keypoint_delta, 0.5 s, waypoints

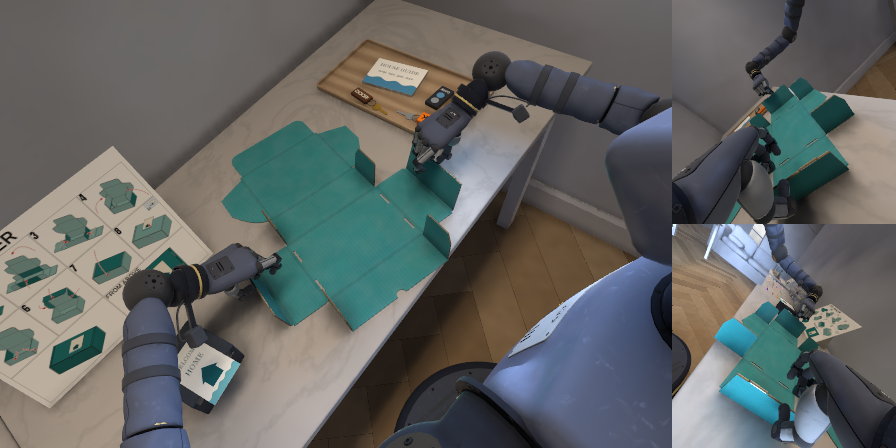R 110 737 589, -23 96 -14, -78 -27 -56, 21, tips 14 24 103, 16 78 108, 6 43 75, -10 40 66, -22 39 60. L -236 737 343, 21 96 18, -78 27 -56, 21, tips 14 -25 103, 16 -77 107, 6 -44 74, -10 -40 66, -21 -39 59. Base. Camera 811, -11 84 53, 99 13 0

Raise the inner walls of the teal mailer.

R535546534478496477475481475t503495503i501496500m500500500r500500501l500500500 L455546477529495513532480516t502505503i500504500m500500500r500500500l500500500 B501500500
